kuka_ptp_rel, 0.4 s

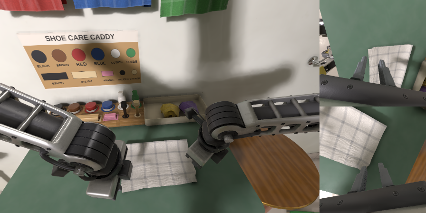R joints 86 53 -101 129 -117 79 47, 378 -182 862, 26 -3 -97, 52 -84 17, 29. L joints 113 18 -126 126 -105 56 4, 350 54 868, 25 -5 -97, 93 -27 25, 29. Torso joints 379. Base. Head -10 37. Camera 126 -15 1266, 79 -14 -60, -17 -98 0

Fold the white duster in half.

R: PTP_REL {A1 1.43, A2 -3.84, A3 1.24, A4 -11.94, A5 7.45, A6 -1.44, A7 0.55}
L: PTP_REL {A1 0.31, A2 -3.48, A3 1.78, A4 -5.47, A5 8.89, A6 -3.08, A7 -19.89}
SET_torso({t1 -2.4})
